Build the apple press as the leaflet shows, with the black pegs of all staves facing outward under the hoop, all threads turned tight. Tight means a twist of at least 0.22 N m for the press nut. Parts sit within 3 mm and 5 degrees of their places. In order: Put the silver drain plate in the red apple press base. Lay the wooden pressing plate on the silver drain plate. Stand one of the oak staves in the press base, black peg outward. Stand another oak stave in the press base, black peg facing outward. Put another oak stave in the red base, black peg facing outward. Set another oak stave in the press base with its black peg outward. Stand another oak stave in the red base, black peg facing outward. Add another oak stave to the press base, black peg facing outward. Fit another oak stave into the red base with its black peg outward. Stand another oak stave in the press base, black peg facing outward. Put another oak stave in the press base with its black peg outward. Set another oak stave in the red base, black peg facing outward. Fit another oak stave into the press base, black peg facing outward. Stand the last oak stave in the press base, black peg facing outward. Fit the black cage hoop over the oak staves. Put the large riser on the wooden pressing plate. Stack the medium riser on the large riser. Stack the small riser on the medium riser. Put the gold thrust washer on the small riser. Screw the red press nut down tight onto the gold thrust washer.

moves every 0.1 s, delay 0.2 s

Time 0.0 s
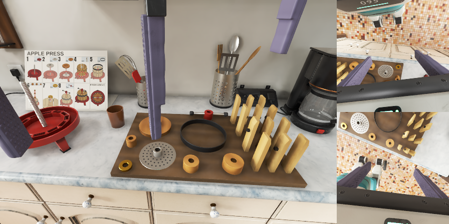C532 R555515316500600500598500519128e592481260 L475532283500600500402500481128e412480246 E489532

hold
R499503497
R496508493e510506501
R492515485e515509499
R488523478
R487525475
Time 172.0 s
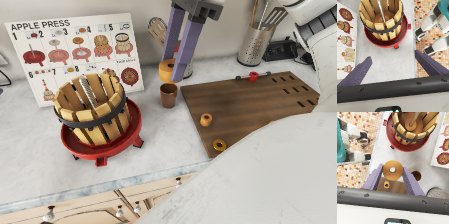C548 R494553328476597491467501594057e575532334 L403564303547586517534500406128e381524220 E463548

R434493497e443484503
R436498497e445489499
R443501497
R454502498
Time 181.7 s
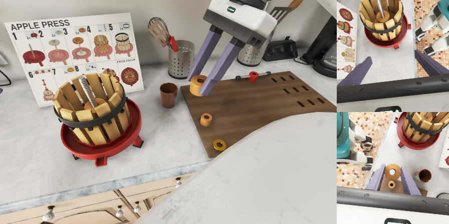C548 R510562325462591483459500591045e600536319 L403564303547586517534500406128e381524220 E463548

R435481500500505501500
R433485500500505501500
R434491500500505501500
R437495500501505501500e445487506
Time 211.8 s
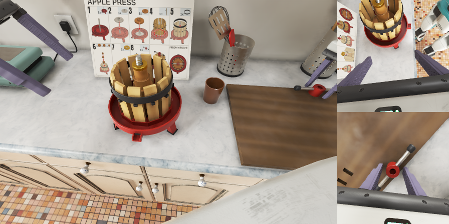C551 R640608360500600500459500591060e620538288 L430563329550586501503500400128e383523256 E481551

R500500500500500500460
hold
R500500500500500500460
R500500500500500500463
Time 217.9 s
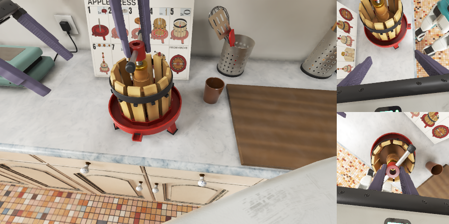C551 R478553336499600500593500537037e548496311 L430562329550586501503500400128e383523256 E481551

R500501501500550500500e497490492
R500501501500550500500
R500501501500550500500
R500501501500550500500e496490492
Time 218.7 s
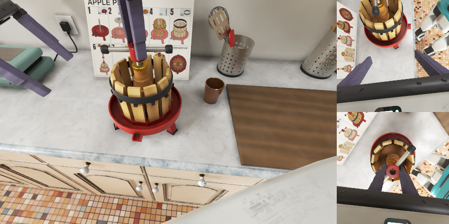C551 R478554337500600500542500409037e546488304 L430563329550586501503500400128e383523256 E481551

R500500501500515499500
R501501501500505499513
hold
hold
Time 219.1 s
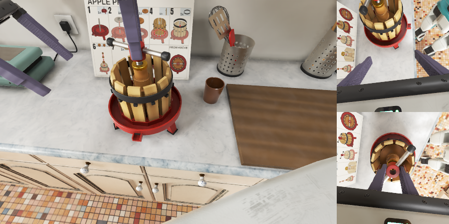C551 R478553337501600500507500400037e544485302 L430562329550586501503500400128e383523256 E481551

hold
R500501500500499500500
hold
R500498499
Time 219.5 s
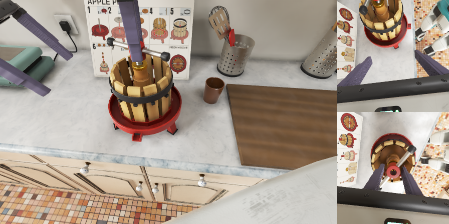C551 R478553337501600500506500400050e544485302 L430562329550586501503500400128e383523256 E481551

R500491500
R499484499500499500460
R497482495500498500460
R494485490500496500460
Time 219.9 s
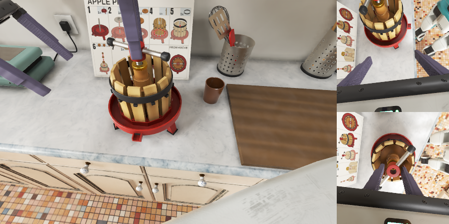C551 R478551337501600500507500400050e544485301 L430562329550586501503500400128e383523256 E481551

R489494481500491500460
R485500473500488500500
R487504478500491500500
R492504487500494500500e497497496
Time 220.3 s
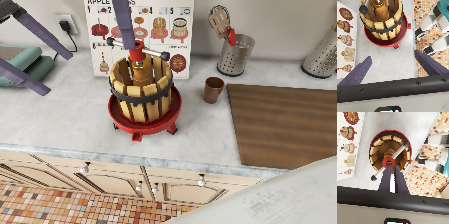C551 R475546332500600500515500401010e543483299 L430562329550586501503500400128e383523256 E481551

R497502494e498497497
hold
hold
hold
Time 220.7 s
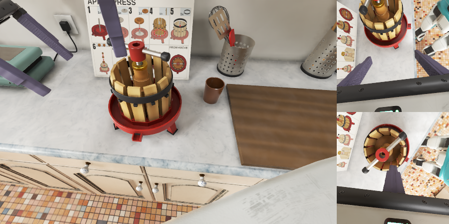C551 R471548325501600501524501403000e541482298 L430562329550586501503500400128e383523256 E481551

hold
hold
R491511508500496500500
R483520518500491500500
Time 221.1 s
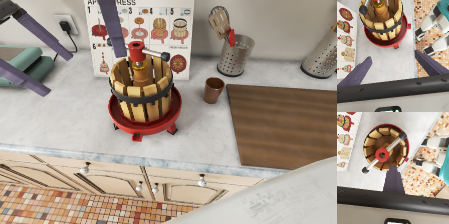C551 R472548325501600501524501403000e541482298 L430563329550586501503500400128e383523256 E481551

R484516533500487500500
R493505543500484500500
R510501543500483500500e493518511
R526500539501483501500e512509511
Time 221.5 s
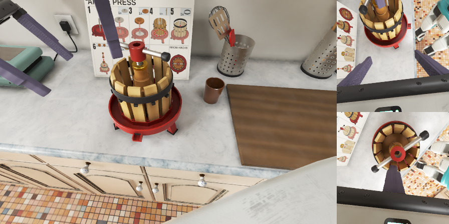C551 R466553333501600500536500407000e535489302 L430563329550586501503500400128e383523256 E481551

R540500523500483500500e533499509
R547501506500483500500e547491505
R543500485501482500500
R533500469501482500500
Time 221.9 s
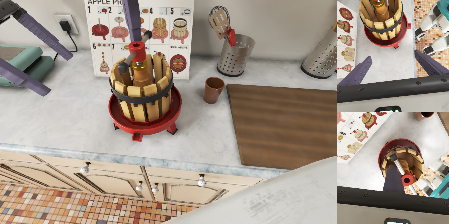C551 R479554348500600500561500421000e538493307 L430563329550586501503500400128e383523256 E481551

R516500458500483499500
R498500454499483499500
R478500459499483499500e491492494
R464500469499483500500e473495496
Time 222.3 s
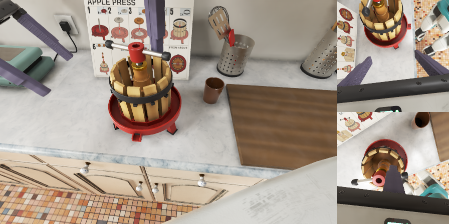C551 R489554335500600501580501440000e558489306 L429562329550586501503500400128e383523256 E481551

R456501488499483500500
R455502508499483500500
R463502526500483500500
R476501539500483500500
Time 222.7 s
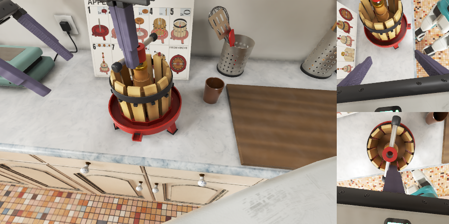C551 R474554326500600500593500462000e549487305 L430562329550586501503500400128e383523256 E481551

R496500545500483501500e480518507
R514501545501483501500e497513508
R531501534501483500500e519506509
R542501519501482500500e538499509
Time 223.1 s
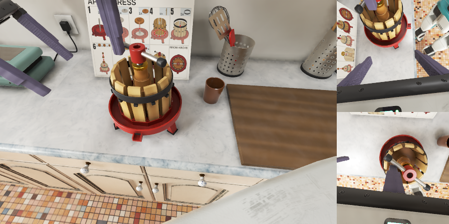C551 R467554339500600499599500484000e534496308 L430562329550586501503500400128e383523256 E481551

R546500499501482500500e551493505
R543500481500483500500e554492500
R528500464500483500500e543492496
R511500455500483500500e528492494
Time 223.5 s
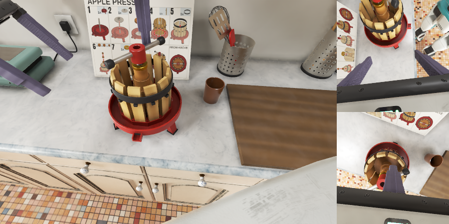C551 R485555346500600501599500514000e548496311 L430562329550586501503500400128e383523256 E481551

R492501455499483499500e505493496
R475500462499483499500e484495498
R461501476499483499500e465500500
R453501492499482500500e455505501
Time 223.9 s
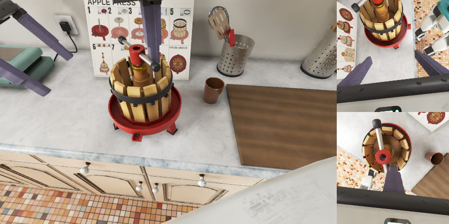C551 R487555329499600501592500539000e560493309 L430562329550586501503500400128e383523256 E481551

R456501513499482500500e453511502
R466502530500483500500e457515502
R483502542500483501500e470517504
R501501546500483501500e484515505
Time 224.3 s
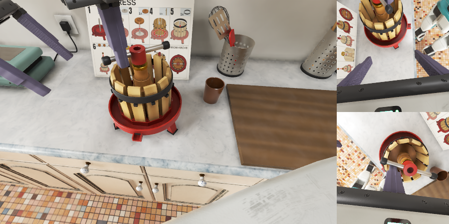C551 R471555327500600500580500560000e543495309 L430562329550586501503500400128e383523256 E481551

R520500541501483501500
R535500531501483500500
R545501513501483500500
R546501493501483500500
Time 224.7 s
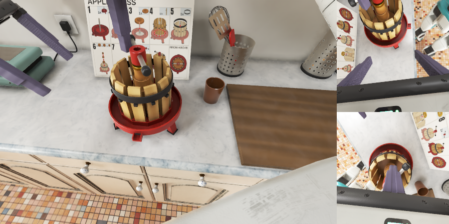C551 R472556347500600499560501580000e536501311 L430562329550586501503500400128e383523256 E481551

R537500474501483500500e550493500
R524500461500483500500e538492496
R505500455499482499500e518493495
R487500456499482499500
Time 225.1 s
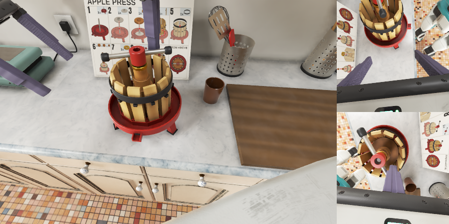C551 R489556341499600501537500593000e556501314 L430562329550586501503500400128e383523256 E481551

R469501465499483499500
R458501481499483500500
R454502500499483500500
R457501518499483500500e453507498
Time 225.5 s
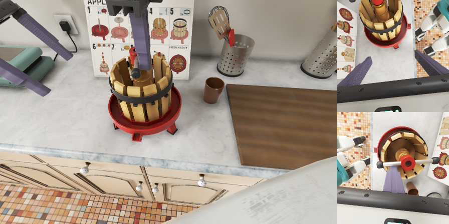C551 R481556326500600501511499599000e557498313 L430562329550586501503500400128e383523256 E481551

R471501534500483500500e461509498
R487501544501483501500e473512500
R508501547501483501500e492511503
R524501541501483501500e508507507
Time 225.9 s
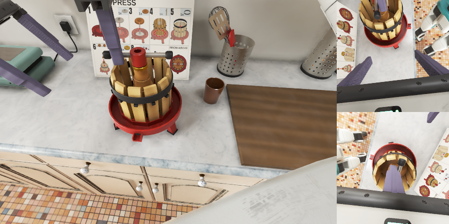C551 R466557335500600499485501599000e538502312 L430563329550586501503500400128e383523256 E481551

R528500527501487501500
R524500513501491500500
R513494504
R504487500500498500540
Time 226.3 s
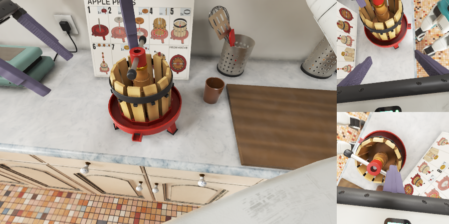C551 R475557349499600499464500593000e538505314 L430562329550586501503500400128e383523256 E481551

R501481490500496500540
R501480480500493500540
R502484475500491500540
R503491475500490499540e511490496
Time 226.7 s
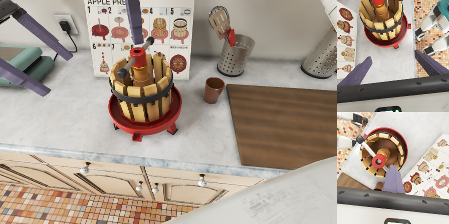C551 R477552348500600499459500591000e542503314 L430562329550586501503500400128e383523256 E481551

R502495481500493500500
R501497487500496500500
R501498494499498500500
hold
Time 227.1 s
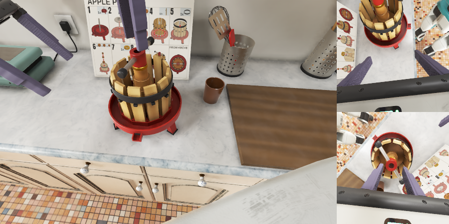C551 R478547337500600500447500585056e546499313 L430562329550586501503500400128e383523256 E481551

hold
hold
R499506500500499500500
R499513500500498500500
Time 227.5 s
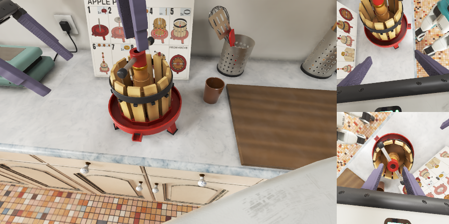C551 R478547336500600499446500584056e547499312 L430562329550586501503500400128e383523256 E481551

R500519501500498500500
R500521500
R500517500
R500510500
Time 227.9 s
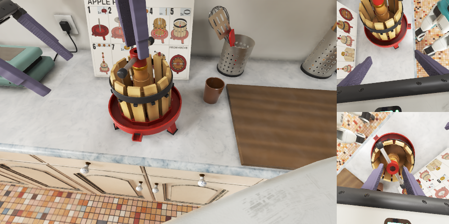C551 R478552337500600499444500583056e547502314 L430562329550586501503500400128e383523256 E481551

R501505500
hold
hold
R499500500500500500460
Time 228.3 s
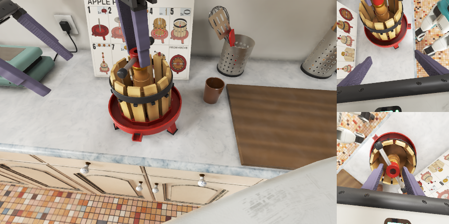C551 R478557336500600499444500583056e549504315 L430562329550586501503500400128e383523256 E481551

R499500500500500500460
R500500500500500500460
hold
R500499500500500500460
R500499500500500500490
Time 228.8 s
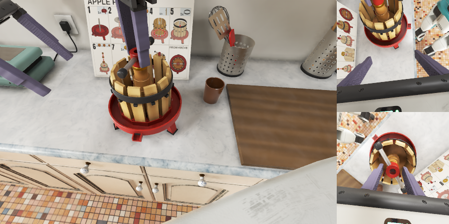C551 R478557336500600499444500583048e549504315 L430562329550586501503500400128e383523256 E481551

R500499500500500500490
R500499500500500500490
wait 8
R500498500500508500500
R500498500500516500500
R500498500500519500500e500494497
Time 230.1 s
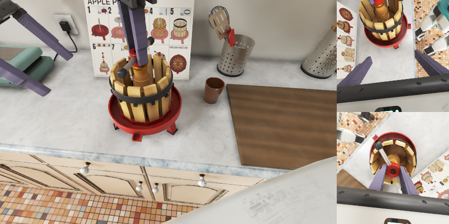C551 R478557336500600499446501584037e549504315 L430562329550586501503500400128e383523256 E481551

R500498500500519500500
R500498500500519500500
R500498500500519500500
R500499500500519500500
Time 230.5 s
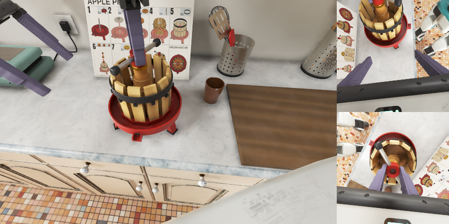C551 R478557336500600499471501596037e549503314 L430562329550586501503500400128e383523256 E481551

R500499500500518500500
R500498500500515500500e499494497
R500498500500511500500
R500498500500509500500
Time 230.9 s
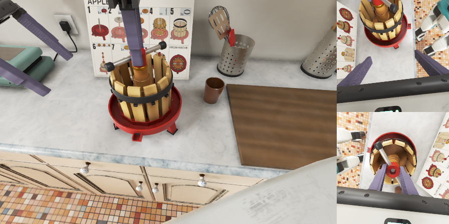C551 R478557336500600499496501600037e549502314 L430562329550586501503500400128e383523256 E481551

R500498500500509500500
R500498500500509500500
R500498500500509500500
R500498500500509500500
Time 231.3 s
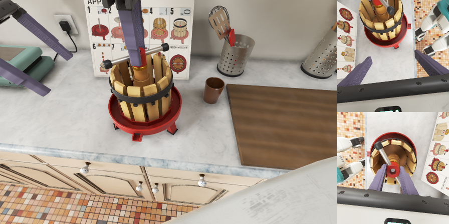C551 R478557336499600499512501599037e549500313 L430562329550586501503500400128e383523256 E481551

R500498500500510500500
R500498501500510500500
R500499501500510500500
R500499501500510500500
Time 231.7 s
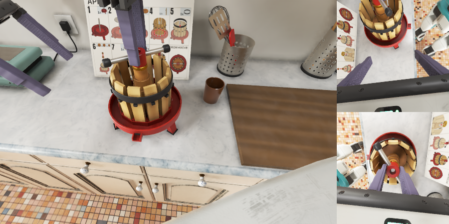C551 R478557336499600500527500596037e549500313 L430562329550586501503500400128e383523256 E481551

R500499500500510500500
R500499500500511500500
R500499500500511500500e499495497
R500499500500509500500
